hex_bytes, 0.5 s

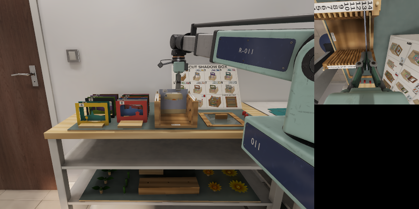R 108 144 879, 0 100 0, 2 0 100, 1. Base. Camera 1108, 0 25 97, 100 1 0

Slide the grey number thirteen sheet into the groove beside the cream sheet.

80280287280B7F8801D54800800800
